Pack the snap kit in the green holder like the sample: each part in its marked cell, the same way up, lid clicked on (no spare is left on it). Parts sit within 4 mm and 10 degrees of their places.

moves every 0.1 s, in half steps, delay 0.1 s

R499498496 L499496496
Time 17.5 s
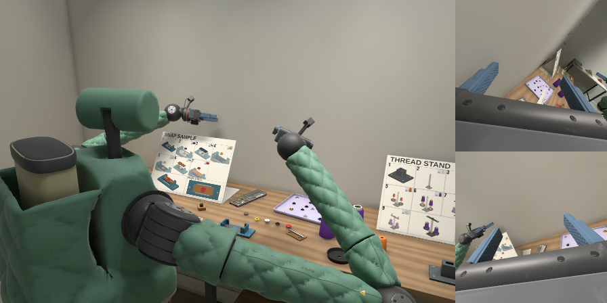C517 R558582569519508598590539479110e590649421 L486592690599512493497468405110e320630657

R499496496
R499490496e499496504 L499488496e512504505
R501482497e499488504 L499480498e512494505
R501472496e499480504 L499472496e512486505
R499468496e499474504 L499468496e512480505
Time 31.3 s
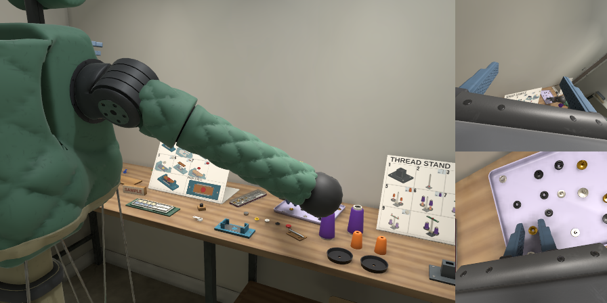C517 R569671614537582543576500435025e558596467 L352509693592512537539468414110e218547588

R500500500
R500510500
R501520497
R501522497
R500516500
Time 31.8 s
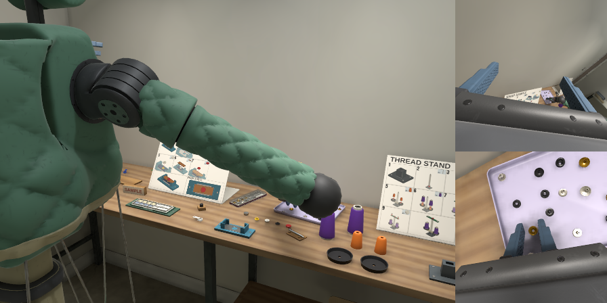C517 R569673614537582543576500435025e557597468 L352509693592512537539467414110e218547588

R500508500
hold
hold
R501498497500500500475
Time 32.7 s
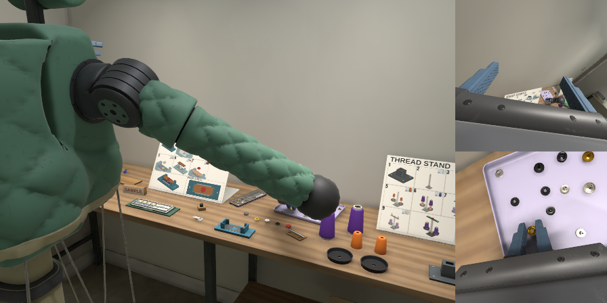C517 R569676615537582543576500435016e556599468 L352509693592512537539467414110e218547588

R501476497
R501470497
R501470497501500502500
R501480497
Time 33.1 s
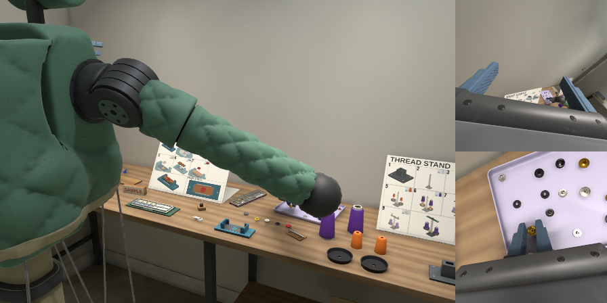C517 R569671615537582543576500435016e557597468 L352509693592512537539467414110e218547588

R501492497
hold
hold
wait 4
R477494493500498500500
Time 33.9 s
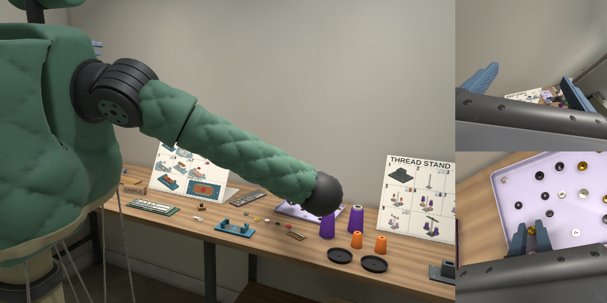C517 R569670615537582543576500435016e558596467 L352509693592512537539467414110e218547588

R451488487500496500500
R423482483500494500500
R405478481500494500500
R394476481500492500500
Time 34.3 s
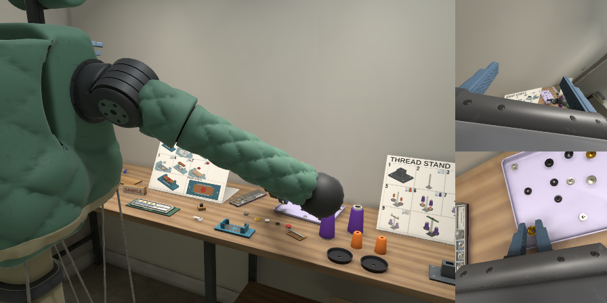C517 R557667612536582544578500437016e558596465 L352509693592512537539467414110e218547588

R393478484500490500500
R395480487500490500500
R392482490498488501500
R392484494499488503500
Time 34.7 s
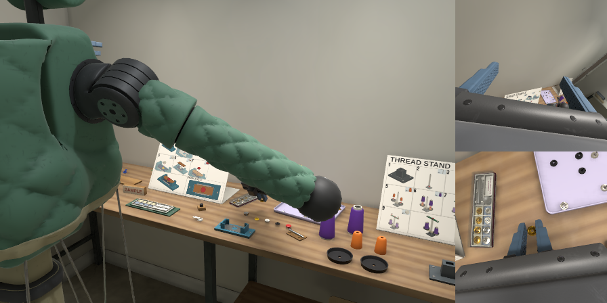C517 R533663609533582547582500443016e557598465 L352509693592512537539467414110e218547589

R390486498499488503500e477536528
R389488500500488500500
R388490503500488500500
R389490505500488500500
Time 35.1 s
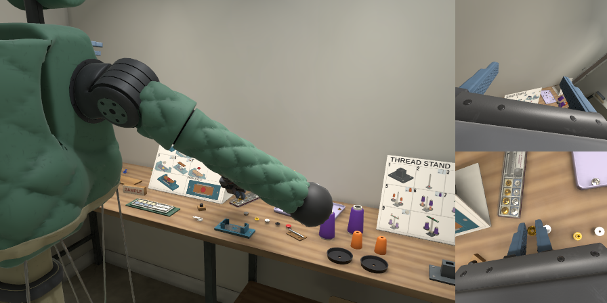C517 R510661609528583549587500451016e553604469 L352509693592512537539467414110e218547589

R390492507500488500500
R388492508498486501500
R392494510498486501500
R389494512501488502500
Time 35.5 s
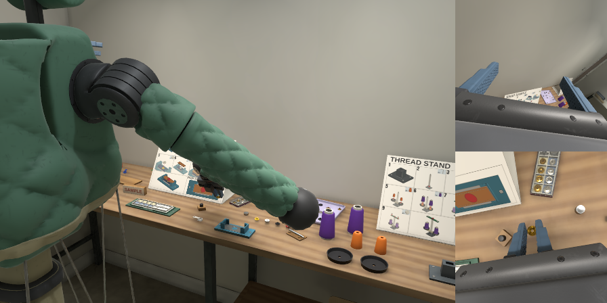C517 R486659611523583551591500459016e547612478 L352509693592512537539467414110e218547589

R392496513501488502500
R392496513500488500500e448542561
R388496515498486501500e443542564
R392498517498488501500
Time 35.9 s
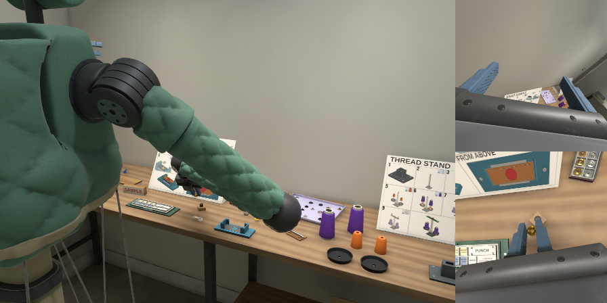C517 R462659615518583553595500467016e537620490 L352509693592512537539467414110e218547589

R394498521500488500500
R395500522501488502500
R394502525500490500500
R394506530500490500500e427530569
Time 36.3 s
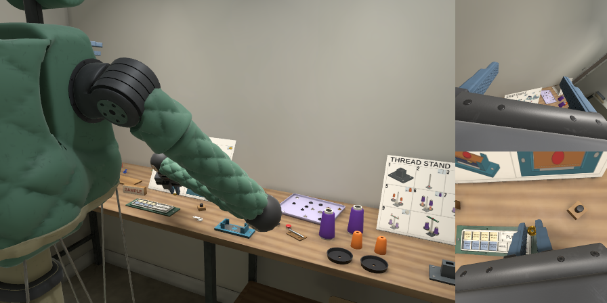C517 R439659620513583554597500476016e525627503 L352509693592512537539467414110e218547589

R396508536500490500500e424528568
R399512537500490500500e423522566
R404512538501490502500e426516564
R415514534501492502500e433514556
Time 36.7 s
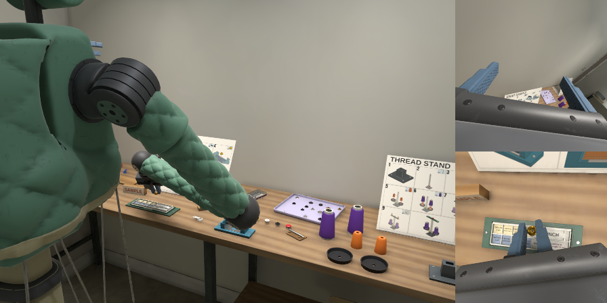C517 R417662628510584554599499483016e510632517 L352509693592512537539467414110e218547589

R435518524500494500500e444512542
R461522513
R482526506
R495516499
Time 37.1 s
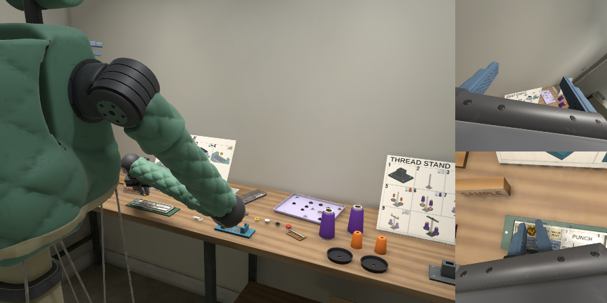C517 R405667633508584554599499486016e499635525 L352509693592512537539467414110e218547589

hold
hold
hold
R502510499
R502520499
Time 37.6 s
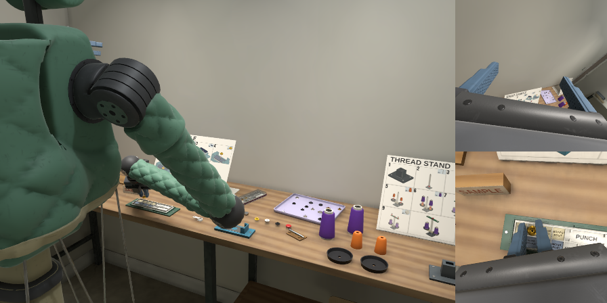C517 R404669633508584554599500486016e498636525 L352509693592512537539468414110e218547589

R502520499501500502500
R500514500
R502508499
hold
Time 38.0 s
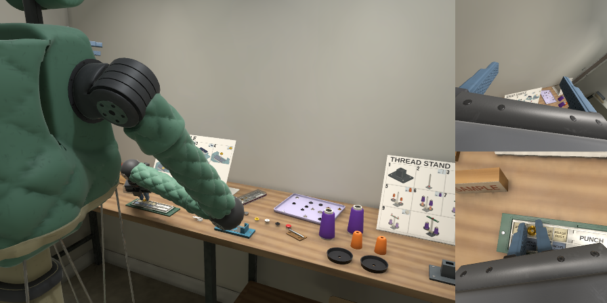C517 R404673633507584555599500486016e498637523 L352509693592512537539467414110e218547589

hold
hold
R501496497500500500510
R501496497500500500508
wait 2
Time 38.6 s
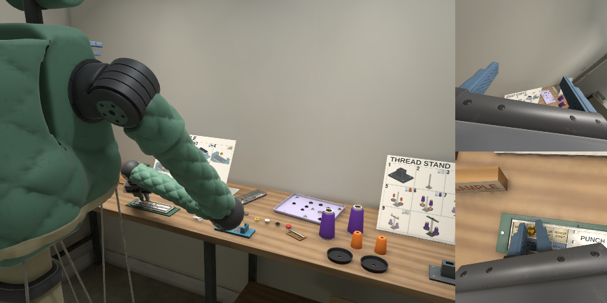C517 R404673633507584554599500486024e498637523 L352509693592512537539467414110e218547589

R503486498
R510464497
R534452491500502500500
R571454486500506500500
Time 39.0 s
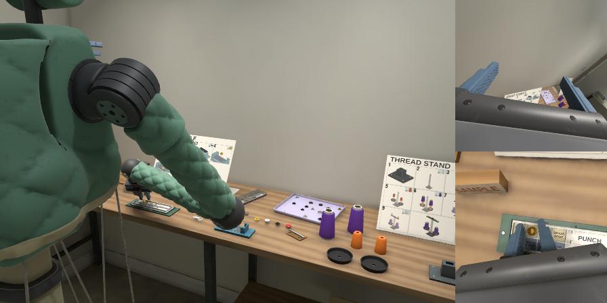C517 R405670633507584554599500486024e499636524 L352509693592512537539467414110e218547589

R600466481500508500500e561480466
R611472479500508500500e565478457
R612480478502508499500e566476454
R611484479502510499500e564474455
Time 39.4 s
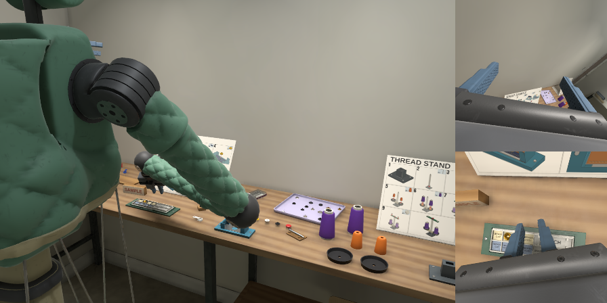C517 R424663630510584554598500481024e512631517 L352509693592512537539467414110e218547589

R611488479500510500500e560474453
R612486481500510500500e558472452
R613490480500510500500e557472450
R613492480500512500500e552470451
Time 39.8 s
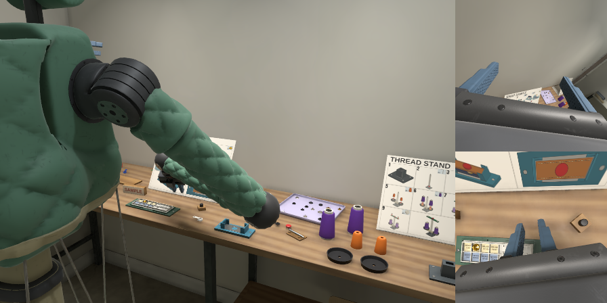C517 R447660626514583554597500475024e526625505 L352509693592512537539467414110e218547589

R615496479500512500500e549468450
R613496480502512499500e546468452
R612498478502512499500e544468453
R614498477500512500500e542466452
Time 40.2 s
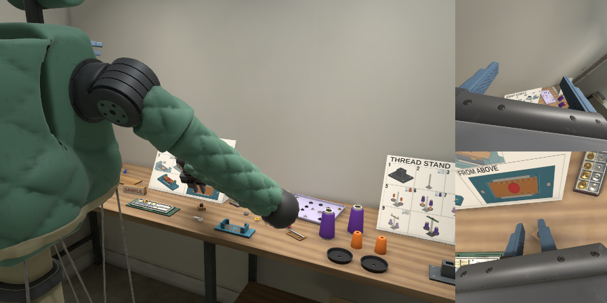C517 R471659622518583553594501467024e538618493 L352509693592512537539468414110e218547589

R613498480500512500500e538466454
R611500479500512500500e533468457
R612500478500512500500
R615502479502510499500
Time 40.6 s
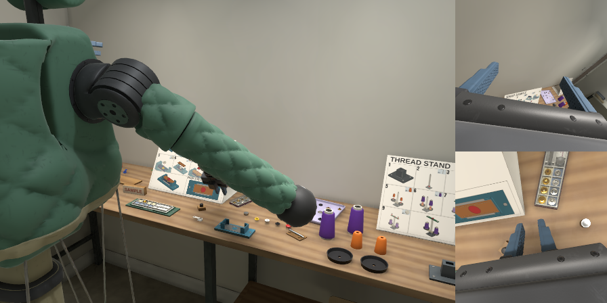C517 R495660618523583551591501459024e547611481 L352509693592512537539467414110e218547589

R613504480502510499500
R613504480500510500500
R612508478500512500500
R612510478500510500500
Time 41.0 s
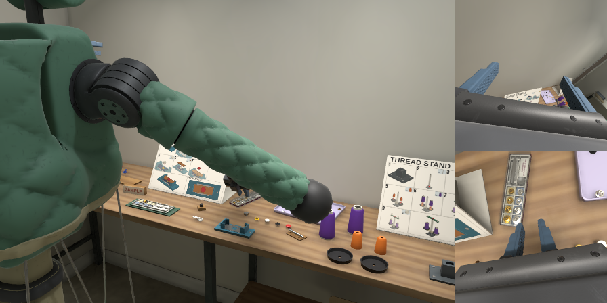C517 R519661614527583549588501452024e554602471 L352509693592512537539468414110e218547589

R611514479500510500500
R609516480501508497500
R602520480501508497500
R587520482500506500500
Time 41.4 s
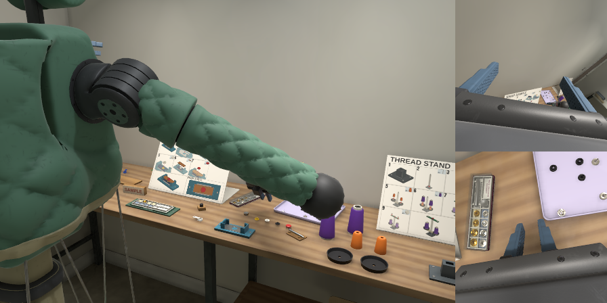C517 R543664610531583547584500445024e558595463 L352509693592512537539467414110e218547589

R565522485500504500500
R543526491
R520522495
hold
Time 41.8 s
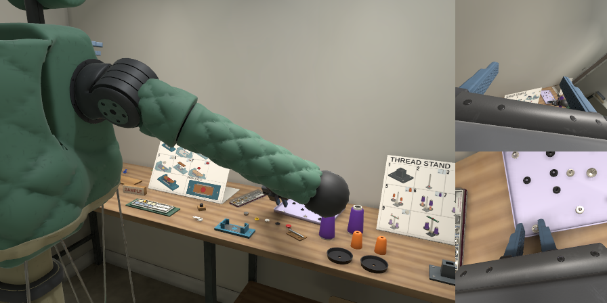C517 R558670607532583546582500443024e559593461 L352509693592512537539468414110e218547589

hold
hold
R501498497
R501500497
R501510497e491518508
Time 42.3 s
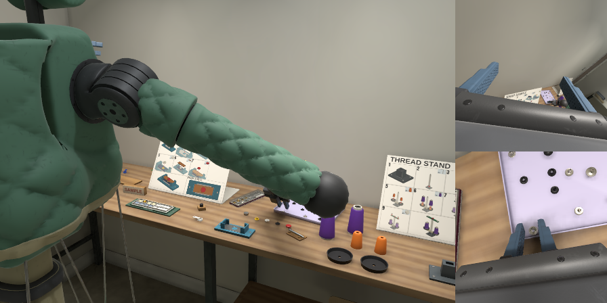C517 R558671607532583546582500443024e559593460 L352509693592512537539467414110e218547589

R501520497
R501522497
R501516497
hold
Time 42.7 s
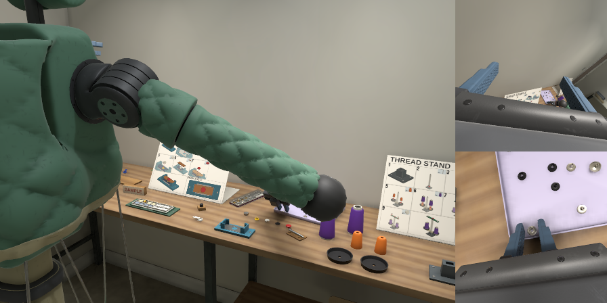C517 R559675607532583546582500443024e558596461 L352509693592512537539467414110e218547589

hold
R501498497
hold
R501498497500500500475
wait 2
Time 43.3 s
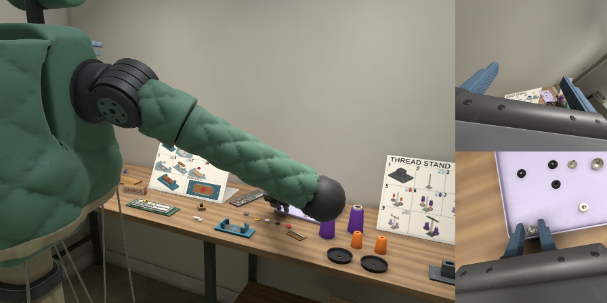C517 R558676607532583546582500443024e558596461 L352509693592512537539467414110e218547589

hold
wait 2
R501496497
R501488497
R501478497
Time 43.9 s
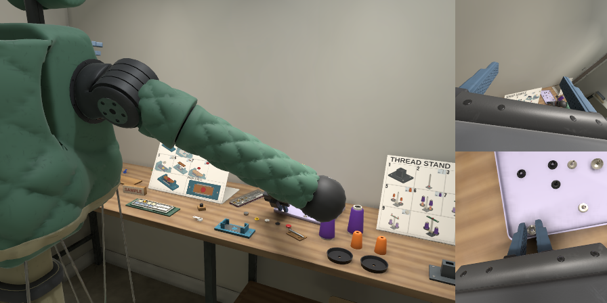C517 R558676607532583546582500443016e558596461 L352509693592512537539467414110e218547589

R499470498
R499470498
R501480497
hold
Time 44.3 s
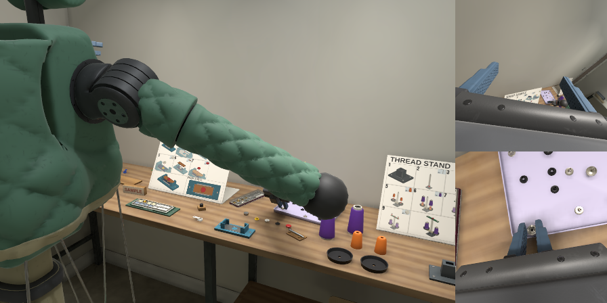C517 R558671607532583546582500443016e559594460 L352509693592512537539467414110e218547589

hold
hold
R478494502
R449486504501498502500
R419480508500494500500
